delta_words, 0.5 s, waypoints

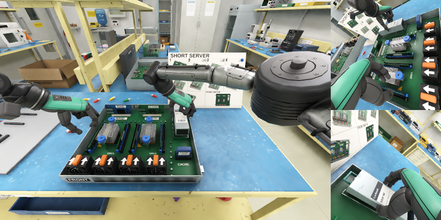R 68 351 419, 1 100 1, 100 -1 0, 49, tips 15 14 125, 24 77 125, 6 77 126, -10 43 56, -22 42 51. L -268 305 291, 0 100 0, -76 0 -65, 24, tips 15 -27 124, 24 -66 125, 6 -67 125, -10 -40 66, -21 -39 60. Base. Camera 432, 0 62 79, 100 0 0

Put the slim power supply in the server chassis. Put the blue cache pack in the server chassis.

R left 3 down 3 tipnear 1 close 15t501521496i499490499m499490497r500500500l501499501 L near 1 open 1t500500500i500500500m500501500r500499500l500500500 B500500500
